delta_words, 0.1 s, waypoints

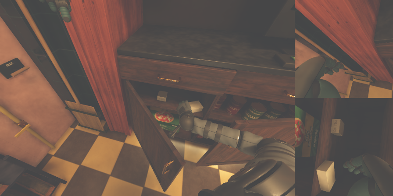R 239 559 428, 68 66 33, -43 0 90, 96, tips 15 -9 124, 21 102 125, 4 102 125, -12 103 122, -28 102 103. L -189 54 339, 0 100 0, 44 0 -90, 96, tips 15 12 123, 21 -106 124, 4 -106 125, -13 -107 122, -28 -104 102. Camera 705, 0 71 70, 100 0 0

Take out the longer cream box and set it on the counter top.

R left 1 down 41 ccw 1 close 1t500500500i499500500m500500500r500500500l500500500 L left 1 down 42 near 1 tipaway 0
